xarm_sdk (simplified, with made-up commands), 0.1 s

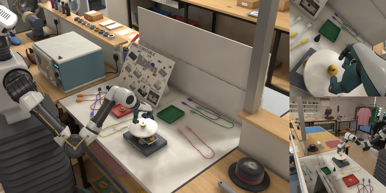R 503 -337 999, 0 0 -100, 98 17 0, 30, tips 17 17 111, 16 80 115, 6 43 81, -10 40 65, -21 39 59. Camera -84 -1423 1955, 41 73 -55, 86 -51 -5
arm.set_servo_cartesian([502.9, -337.3, 999.4, -179.8, 0.0, 100.0])
arm.set_gripper_position(263)
arm.move_thumb(17.2, 16.6, 111.5)
arm.move_index(16.0, 79.8, 114.8)
arm.move_middle(5.5, 42.8, 81.0)
arm.move_ring(-9.6, 40.3, 64.7)
arm.move_little(-20.9, 39.0, 58.7)

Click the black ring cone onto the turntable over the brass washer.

arm.set_servo_cartesian([502.9, -337.2, 999.4, -179.8, 0.0, 100.0])
arm.set_gripper_position(738)
arm.move_thumb(16.6, -9.0, 123.8)
arm.move_index(22.1, 103.9, 125.0)
arm.move_middle(5.5, 92.3, 124.3)
arm.move_ring(-9.6, 40.3, 65.7)
arm.move_little(-20.6, 39.0, 58.9)
